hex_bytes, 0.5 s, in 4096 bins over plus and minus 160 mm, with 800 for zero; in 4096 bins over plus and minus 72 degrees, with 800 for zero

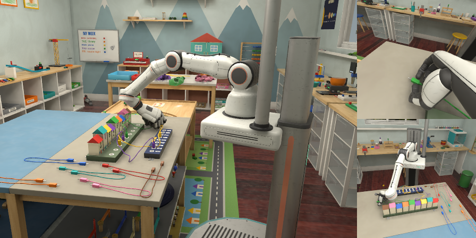R -138 579 1821, 7 88 46, 99 1 -16, 7, tips 25 46 154, 25 88 156, 9 62 106, -14 57 94, -30 56 84. Base. Camera 1338, 0 28 96, 100 -2 0

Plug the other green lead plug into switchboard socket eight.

7F37F68138098037F4FD98028357FE8027CF7FD800800800800800800800800800800800800
